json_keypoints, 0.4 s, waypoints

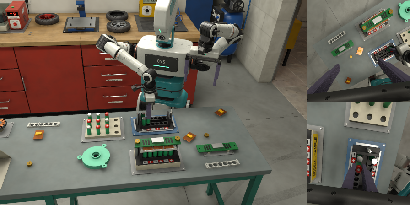R 400 -7 99, 0 0 -100, -93 -37 0, 20. L 437 251 395, 0 0 -100, 0 -100 0, 128. Base. Camera 1633 279 1094, -80 -17 -58, -23 97 4
{"right": {"points": [400.1, -7.6, 219.2, 418.9, 0.0, 99.2, 381.9, -14.9, 99.1]}, "left": {"points": [436.6, 250.7, 514.6, 436.8, 176.5, 394.7, 436.6, 324.5, 394.5]}, "base": [0.0, 0.0, 0.000]}

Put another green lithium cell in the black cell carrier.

{"right": {"points": [399.7, -7.5, 197.6, 414.8, -1.4, 77.6, 385.2, -13.4, 77.5]}}
